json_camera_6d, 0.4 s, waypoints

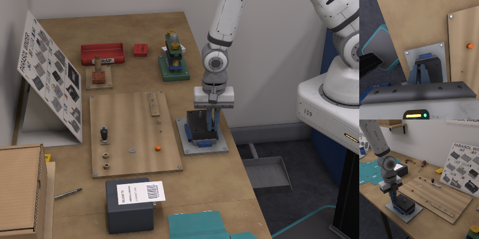R 96 19 1742, 0 84 54, -100 1 -1, 8. Base. Camera 1020, 0 -84 -54
{"arm": {"position": [0.096, 0.019, 1.742], "rotation": [0.007, 0.540, -0.841, -1.000, 0.005, -0.005], "gripper": 0.008}, "base": [0.000, 0.000, 0.000]}

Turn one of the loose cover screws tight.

{"arm": {"position": [0.096, 0.018, 1.742], "rotation": [-0.772, 0.346, -0.533, -0.635, -0.421, 0.648], "gripper": 0.005}, "base": [0.000, 0.000, 0.000]}
